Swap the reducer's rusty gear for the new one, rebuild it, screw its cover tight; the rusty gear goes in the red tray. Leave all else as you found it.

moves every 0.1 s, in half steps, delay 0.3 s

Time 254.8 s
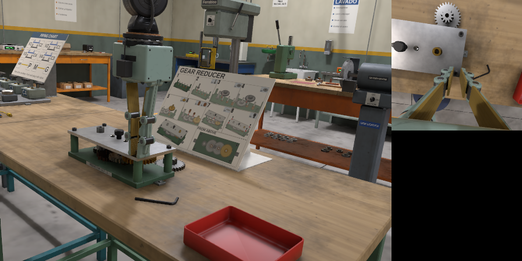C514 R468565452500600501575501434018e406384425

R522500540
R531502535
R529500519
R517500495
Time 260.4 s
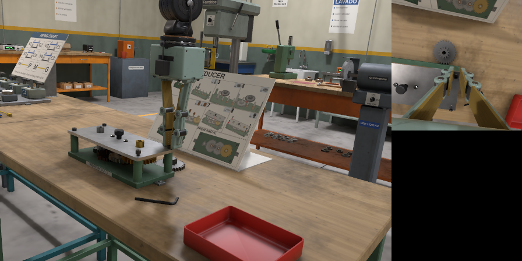C514 R489565476499600500575500434018e418394438

R467502478
R480500501
R500500526
R522502540
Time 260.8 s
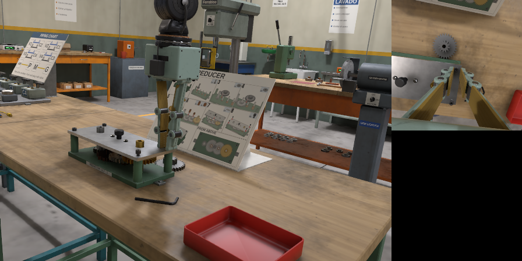C514 R484565470500600500575501434018e415391435

R532502538
R533504522
R517504495
R499500471
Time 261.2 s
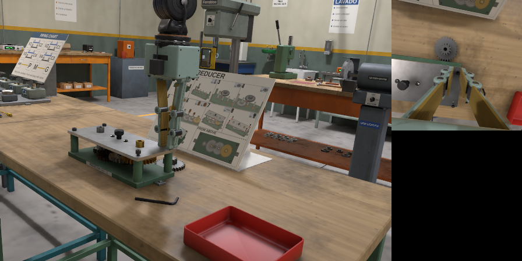C514 R488565476500600499575499434018e417393439

R478498462
R468498460
R469500479
R481500503
